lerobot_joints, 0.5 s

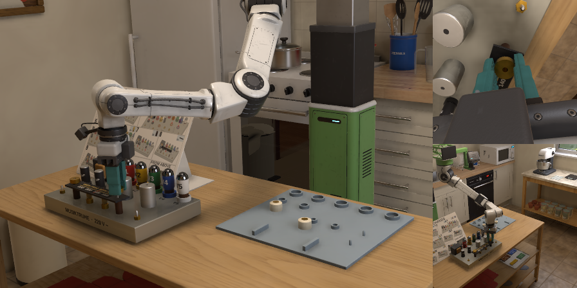R joints -34 53 66 74 -47 -98 -148, 877 -49 111, 1 0 -100, 87 49 1, 25. Torso joints 519. Base. Camera 1754 1077 608, -71 -65 -27, -66 75 -5
{"j1.pos": -33.5, "j2.pos": 53.0, "j3.pos": 65.7, "j4.pos": 73.6, "j5.pos": -47.2, "j6.pos": -97.9, "j7.pos": -147.5, "grip.pos": 27, "t1.pos": 518.8, "forward.pos": 0.0, "left.pos": 0.0, "turn_left.pos": 0.0}

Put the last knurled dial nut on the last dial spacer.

{"j1.pos": -32.8, "j2.pos": 53.1, "j3.pos": 65.5, "j4.pos": 72.3, "j5.pos": -47.1, "j6.pos": -97.5, "j7.pos": -147.3, "grip.pos": 22, "t1.pos": 518.8, "forward.pos": -0.1, "left.pos": -0.2, "turn_left.pos": 0.0}
